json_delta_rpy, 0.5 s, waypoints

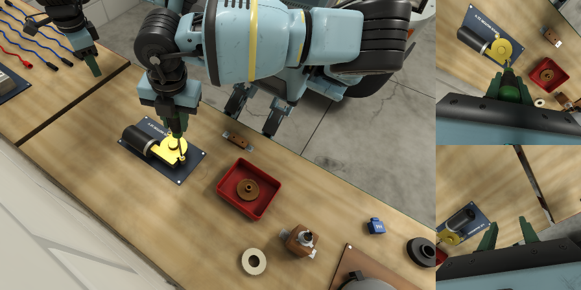R 470 -317 1024, 0 0 -100, -34 -94 0, 46. L 502 15 1054, 1 -1 -100, -40 92 -1, 29. Base. Camera 725 272 1494, -45 -28 -85, -57 82 3

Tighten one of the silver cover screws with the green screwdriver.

{"right": {"position": {"x": -0.2, "y": 0.1, "z": -0.3}}, "left": {"position": {"x": 0.5, "y": 0.4, "z": -5.4}, "rotation": {"roll": 0.1, "pitch": 0.3, "yaw": 39.6}, "grip": 0.00}}
